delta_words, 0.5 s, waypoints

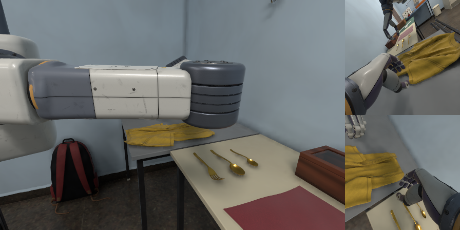R 72 229 688, 1 100 1, 58 -1 82, 23, tips 16 29 123, 21 67 125, 4 68 125, -12 70 122, -28 73 109. L -86 287 942, 20 94 -28, -54 34 77, 38, tips 15 -21 124, 21 -74 125, 4 -73 125, -13 -74 121, -27 -76 109. Camera 1142, 0 31 95, 100 0 0

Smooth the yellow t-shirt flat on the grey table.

R left 76 down 64 near 2 tipaway 1 ccw 29 open 8t499494501i500503500m500502500r500500500l500500500 L right 4 down 27 near 13 tipaway 12 cw 5 tipleft 8 open 1t500501500i500500500m500500500r500500500l500500500
